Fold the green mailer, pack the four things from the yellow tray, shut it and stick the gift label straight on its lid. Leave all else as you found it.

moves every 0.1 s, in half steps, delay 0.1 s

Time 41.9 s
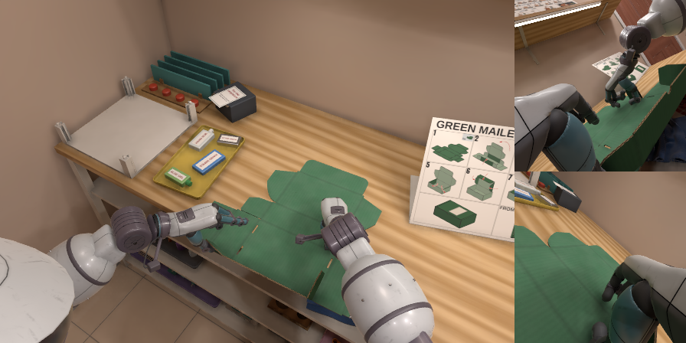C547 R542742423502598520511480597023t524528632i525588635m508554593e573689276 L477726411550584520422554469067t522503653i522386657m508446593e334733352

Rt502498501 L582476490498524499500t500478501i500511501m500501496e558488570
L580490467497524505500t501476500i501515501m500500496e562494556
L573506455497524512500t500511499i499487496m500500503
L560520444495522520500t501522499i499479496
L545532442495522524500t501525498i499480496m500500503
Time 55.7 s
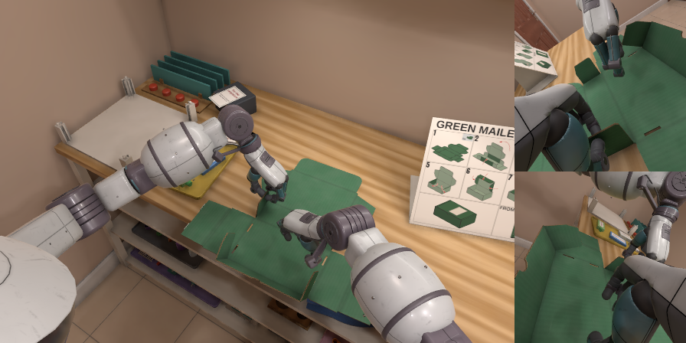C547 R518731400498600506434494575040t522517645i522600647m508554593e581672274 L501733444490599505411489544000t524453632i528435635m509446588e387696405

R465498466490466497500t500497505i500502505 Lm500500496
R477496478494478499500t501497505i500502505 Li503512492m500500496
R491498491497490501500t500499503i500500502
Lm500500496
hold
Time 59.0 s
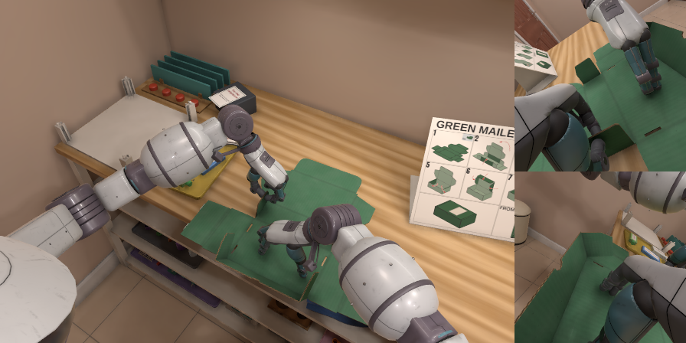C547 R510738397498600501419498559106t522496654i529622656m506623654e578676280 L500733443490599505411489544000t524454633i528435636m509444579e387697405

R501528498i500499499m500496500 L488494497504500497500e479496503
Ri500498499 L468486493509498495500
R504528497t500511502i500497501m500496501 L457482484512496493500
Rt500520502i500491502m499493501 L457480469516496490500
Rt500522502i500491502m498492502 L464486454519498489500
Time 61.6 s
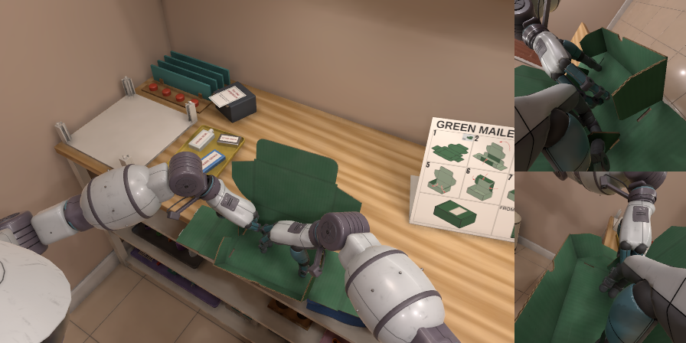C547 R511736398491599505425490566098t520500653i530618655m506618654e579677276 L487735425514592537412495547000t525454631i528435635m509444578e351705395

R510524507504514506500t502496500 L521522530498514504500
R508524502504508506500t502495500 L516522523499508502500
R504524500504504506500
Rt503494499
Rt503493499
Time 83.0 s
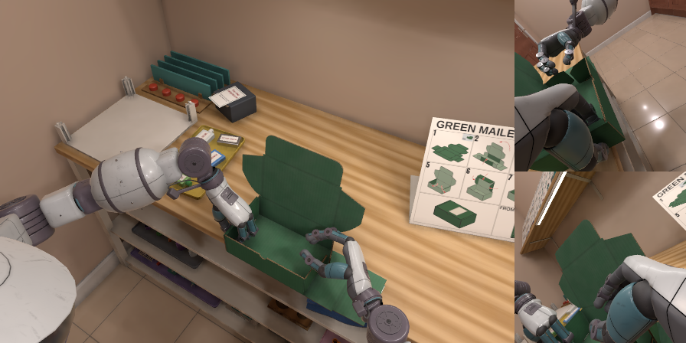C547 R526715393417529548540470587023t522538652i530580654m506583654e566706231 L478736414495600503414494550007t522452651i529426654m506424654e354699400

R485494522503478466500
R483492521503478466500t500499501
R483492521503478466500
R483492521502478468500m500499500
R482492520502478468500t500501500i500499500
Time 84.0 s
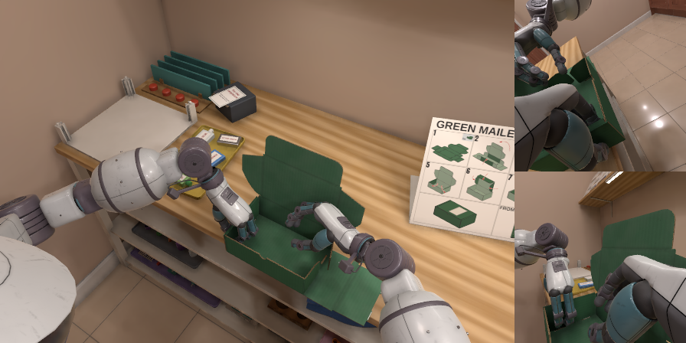C547 R517713402435573521482458589028t522534653i530583655m506583654e576690257 L478736414495600503414494550007t522452651i529426654m506424654e354699400

R481492522503480466500t500501500i500498500
R480492519503478466500t500503499i500498499
R482492520503478466500t500498500i501500500
R479494521502478468500t500499500i500501500
R479494521502478468500t499500500e503462559
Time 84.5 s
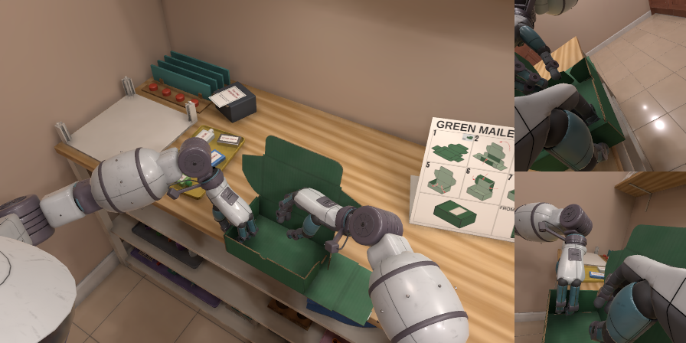C547 R513712407456589513454465582024t522536653i530581654m506581654e577683271 L478736414495600503414494550007t522452651i529426654m506424654e354699400

R477492520503478466500t500506499i500497499m500498499
R478492518503480466500t500501500i500499500m500498500
R475494519503480466500t500501500m500499500
R475496524502480468500t501506498i500497499m500498499
R470498530501480470500t500499500i500500501m500499500
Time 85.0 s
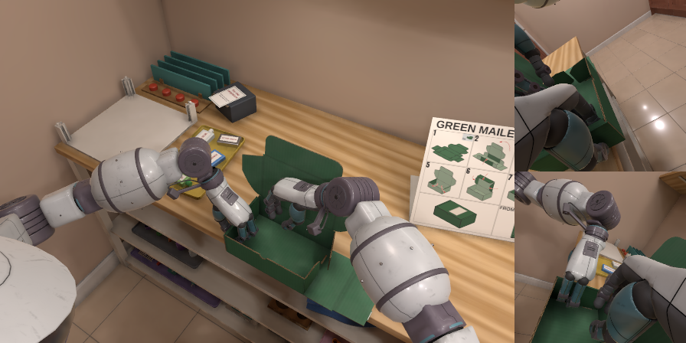C547 R508711412481598510432480570019t522540652i530579654m506579654e577675285 L478736414495600503414494550007t522452651i529426654m506424654e354699400

R459508545501486480500t500500501i500500501
R445518564t500506499i500496499m500498500
R442532565501500498500t500498501i500499500m500500501e459510571
R454540554
R475540530m500501500
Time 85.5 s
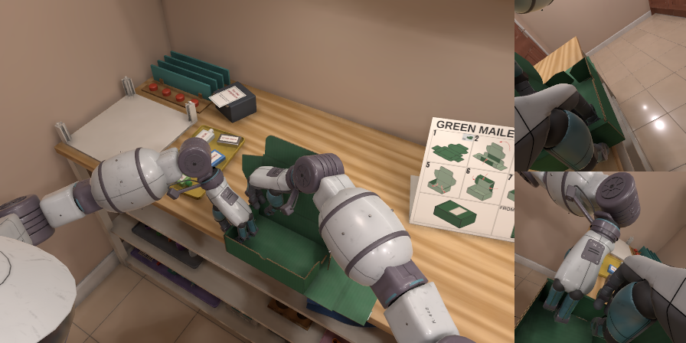C547 R496716426490599509426486566018t522540653i530578655m506578655e568675303 L478736414495600503414495550006t522452651i529426654m506424654e354699400

R490540511
R499536502
R501536498
R500526500500500500500 Lm500501500
hold
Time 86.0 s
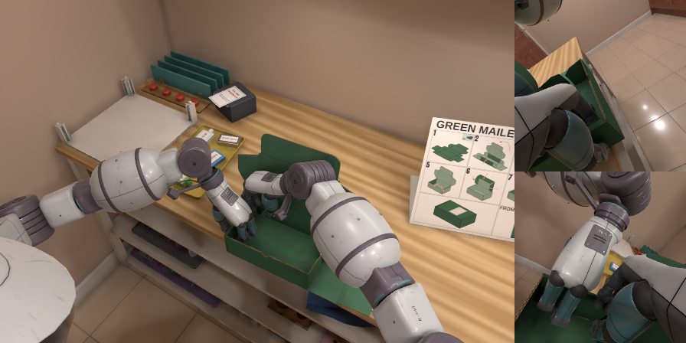C547 R495723427489599511427485566019t522538653i530577654m506578654e566679303 L478736414495600503414494550006t522452651i529426654m506425654e354699400

R500516500i500502500m500501501
R501508498 Lt501495499
R500506500m500501502
R500506500i500502501
Li500503499m500502499
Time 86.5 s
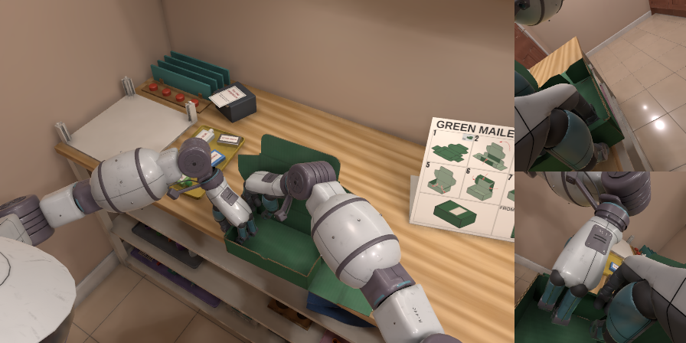C547 R495722427489599510426485566020t522538653i530578655m506578655e566679303 L478736414495600503414494550006t522452651i529426654m506425654e354699400

Ri500502501
hold
R501496498498494499500i500502500 Lm500502500
R503482499498486499500
R498468504498482499500
R492462507498482499500i500499500m500500499e493476528
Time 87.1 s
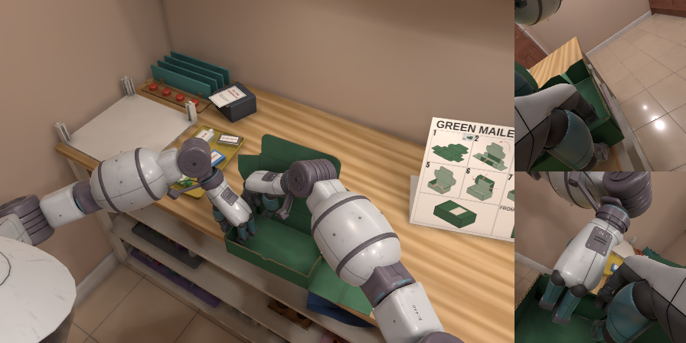C547 R495719427489599509421486560021t522538653i530580655m506579655e566677305 L478736414495600503414495550006t522452651i529426654m506425655e354699400

R486476511498486499500
R483500512498490499500
R487520509
R496526505
R500526500
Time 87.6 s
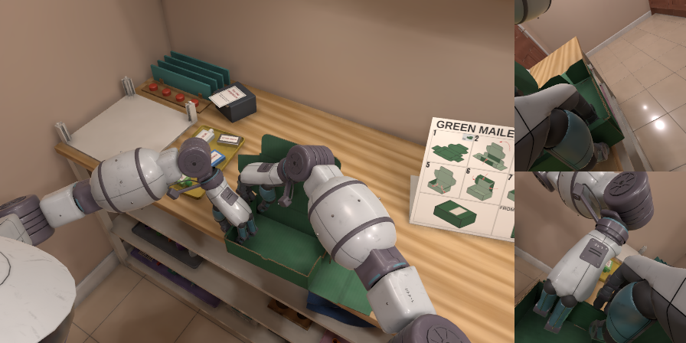C547 R492718429489599507417487554020t522538653i530578655m506579654e563677310 L478736414495600503414495550006t522452651i529425654m506425655e354699400

R501526498
R501534498m500501501
R503540499m500502502
R503544499i500499500m500503503
Ri500499500m500504503
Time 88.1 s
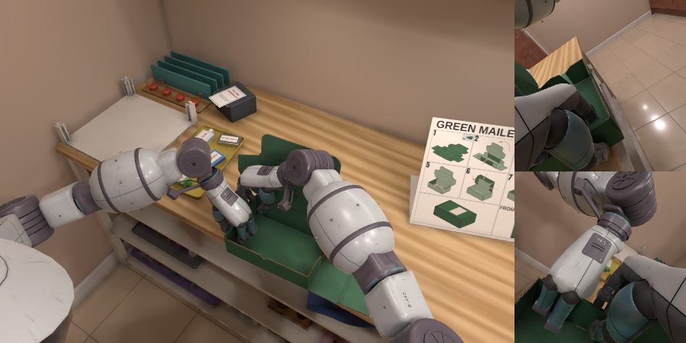C547 R491720430487599509417484554019t522538653i530579655m506576652e562679309 L478736414495600503414494550006t522452651i529425654m506425655e354699400

Rm500505504
R503542499495500496500i500499500
Rm500506504
Rm500507505
Rm499508505
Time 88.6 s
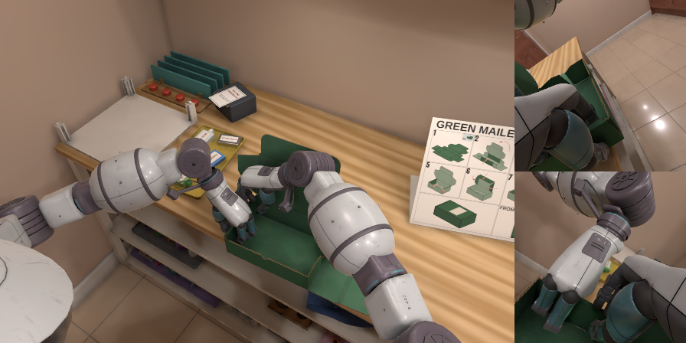C547 R491720430486599510418483554019t522538653i530578654m506575653e562679309 L478736414495600503414494550006t522452651i529425654m506425655e354699400

Rm499509505 Lt500498500i500501500m500501500
Lt500501500i500499500m500499500
Rm499510506
R503542499m499511506 Li500499500m500499500
Ri500498501 Lt500501500i500499500m500499500
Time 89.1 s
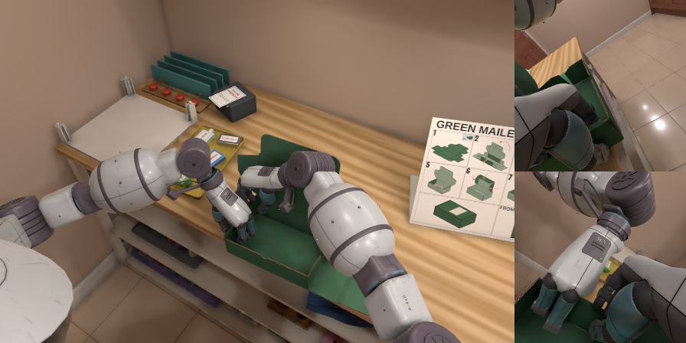C547 R491720429486599510418483554019t522538653i530579654m506575653e562679308 L478736414495600503414494550009t521453652i529424654m505424655e354699400

Rm500512506 Lt501502500i500498500m500498500
Ri500497500m500512506 Lt501503500i500498500m500498500
Rm500512505 Lt500502500i500499500m500498500
Lt500503500
Ri500495499m499512505 L502502505t500504501
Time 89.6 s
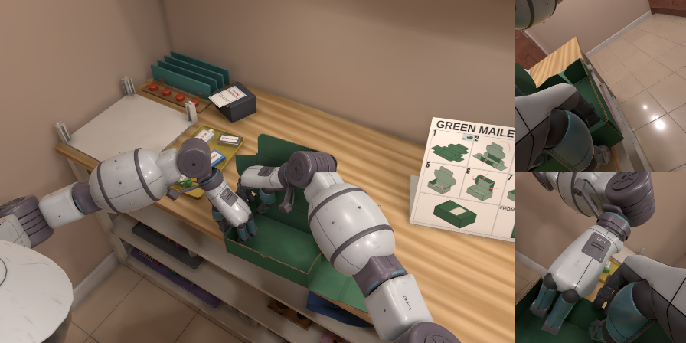C547 R491720429486598510418483554021t522538653i530581656m506578654e563679308 L478736414495600503414494550015t522457652i530422654m505421655e354699400

Ri500494498 L502474505499498497500t500506501i500498500m500498499
Ri500493498 L503434504496496494500i500499500m500499499
L498414514494496488500t500505501i500497501m500498500
Ri500492498 L490424526492496485500e479474508
Ri500491498m499512505 L487462536491498487500
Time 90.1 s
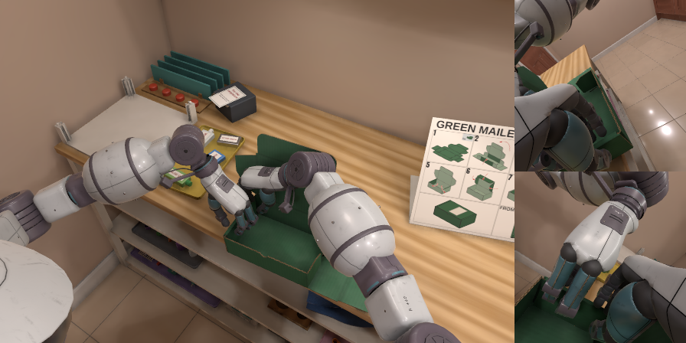C547 R492720429486598511418483554021t522538653i530581655m506577654e563679308 L477720416504600499412504547025t521464653i530419655m505419655e351695402

Ri500491497 L492500536492498489500
Ri500491497 L498528523495500493500t500501500
Ri500490497m499513505 L500532513
L501530507
Ri499489498 L501538507499500502500
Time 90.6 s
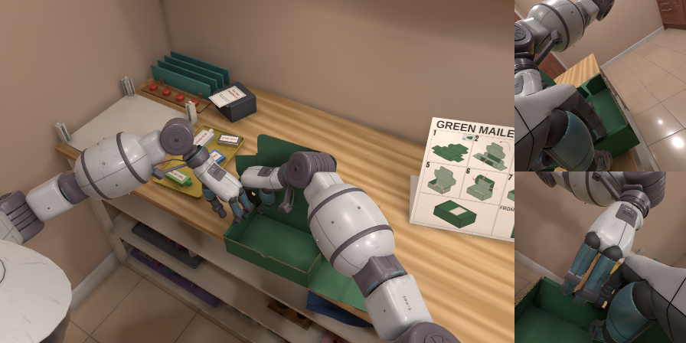C547 R491720429486598510418483554021t522538653i530582655m506577655e562679308 L476722419509600497412510547025t521465653i530419655m506420653e349696400

Rm499514505 L501538507m500498502
Ri500486497 L501536507m500496504
Ri500484496
Ri500483496m499511504
Ri500482495m499510504 Lm499492506
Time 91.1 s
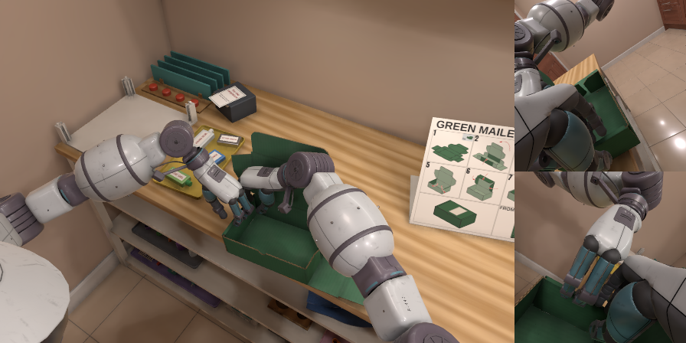C547 R491720429486598511418482554024t522538653i529583656m505580655e562679308 L476723419510599497413511547023t521465653i530419655m506424650e348696400

Ri500481495 Lm499491507
Ri500480494m500510504 Lm499490508
Ri500480494m500510504 Lm499489508
Ri500479494 Lm499488509
Ri500480494 L498536508m499487509
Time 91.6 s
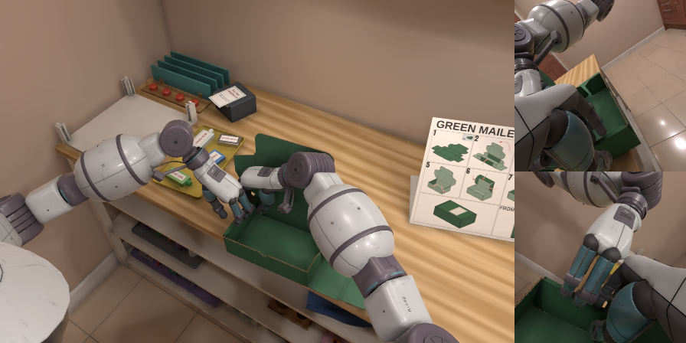C547 R491720429486598510418482555020t522538653i530580655m506576655e562679308 L477722419511599497413511548025t521465653i530419655m506421653e348696400

Ri500480494 Lm499487508
Ri500481494 Lm499488507
Rm499515504 Lm499489507
Ri500482494
R504516500 L503520508
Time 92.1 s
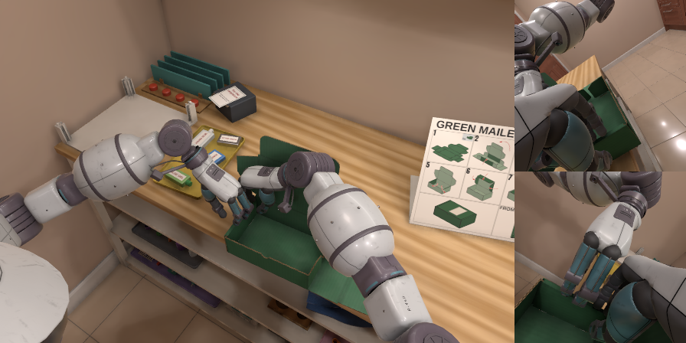C547 R491720430486599510418483555018t522538653i530577654m506576654e562679309 L476722419512599496413512548026t521465653i530419655m506418655e348696400

R505474498m499516505e509470509 L505488509
R511450492498498495500t500498500i500485495m500519505e520458501 L521478517503500517500t500502500i500498500m499488505
R521446484503498495500t499500500i500501500m500503501 L542480523510502525500m500498499
R528464469507498495500t500497500i500516504m501493497 L541492517511502523500m500507495
R519474460511496492500t500499500i500516504m500488496 L525506512m501509494
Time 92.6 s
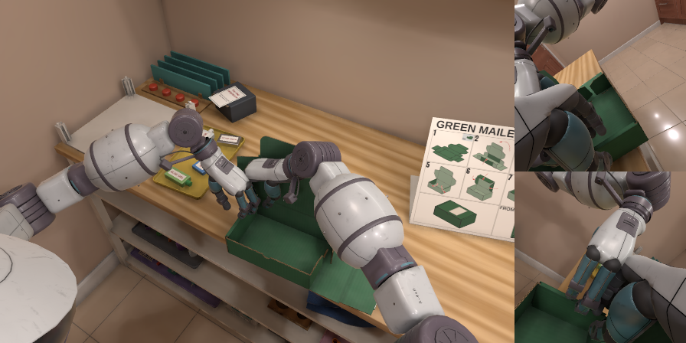C547 R498712426488599508418485556023t521536653i530573653m506586656e567673306 L482717422503600506414499550031t521467653i530417655m505413657e356692405

R515478460515494487500t500497500i500516503m500495497 L509514513
R515476459519494487500i500512502m500498499
R521474457523492489500t500497500i501510501m500502500 Lm500501500
R527470453527490491500m500501500
R523474451528488491500t500496500i502504500m500503500
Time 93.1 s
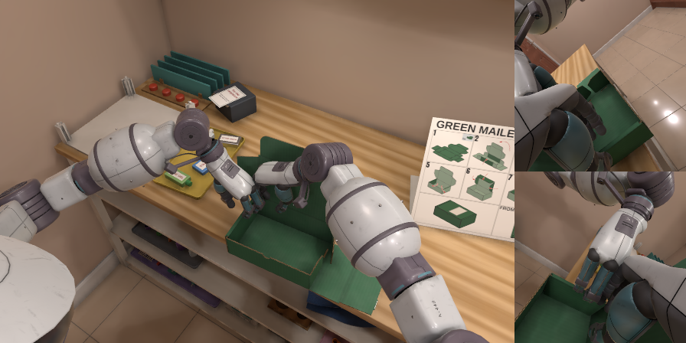C547 R505708420495599512418489556034t521533653i528590655m506584655e572670298 L482717423503599510415497552030t521467653i530417655m506416655e357692405

R524480454524490492500t500498500m500502500e533498431
R525478452523488493500t500496500i504499500m500504500e532496429
R524482449522486495500t500498500i505498500m500502500e530500428 Lm498502499
R532494456519492493500t500495500m500505500
R540500453514496493500t500498500i500498500m500503500
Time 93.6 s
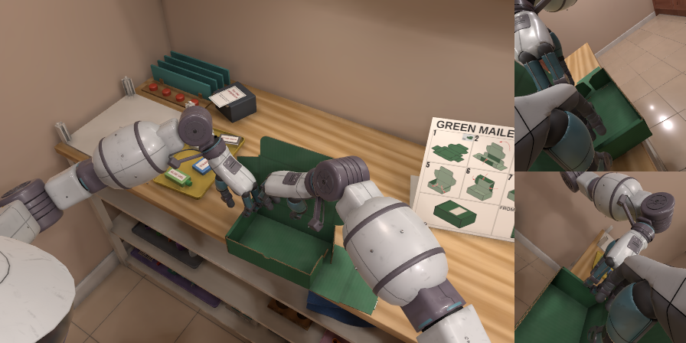C547 R512703410501597525415487551041t521528653i531592655m506588655e579669283 L482719424498600503413497549030t521467653i530417655m505417654e360692406

R544504446514496493500t501496500i499499500m500503500 L500502500496498503500
R546510436514496493500t501499500i499499500 L498502499
R550516428513498491500t500496500i500502500m500503500
R551516427513498491500t500499500i500501500m500502500e520492394
R551518427512498493500t500497500i500503500m500502500e517484395
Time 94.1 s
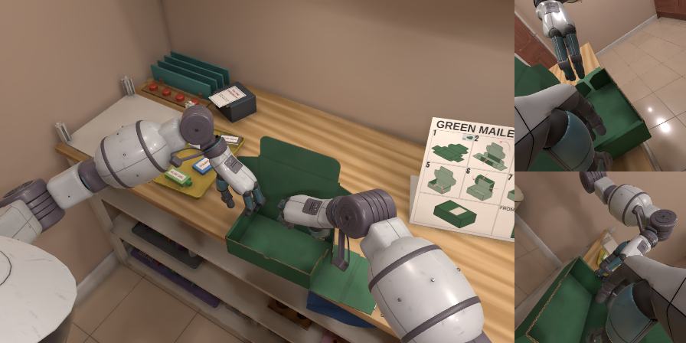C547 R525705394507592538413487548048t521524653i530592655m505593655e585669259 L482719424497600502413497549029t521467653i530417655m505417654e360692406

R551518427512498493500t500499500i500501500e511486394
R551520425512498493500t500496500i500503500m500502500e505486396
R551518425513498491500t500499500i500501500m500501500
R551518425513500491500t500497500i500502500m500502500
R551518427513500491500t501500500i500500499m500501500
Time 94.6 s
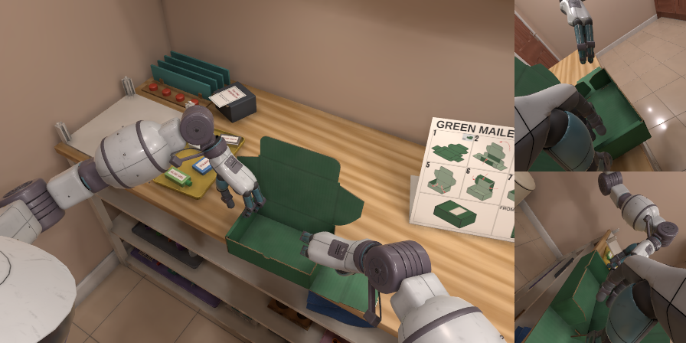C547 R538709376513586549412488546053t521522653i530595655m505595655e586664232 L482719424497600502413497549029t521467653i530417655m505417654e360692406

R551518427512498493500t500497500i500503500m500503500
R551518427512498493500t500494500i500506500m500506500
R537514445508498493500t500490500i500509501m500509500
R519508474504500497500t500489500i500510500m500510500
R504502497t500489500i500510500m500510500
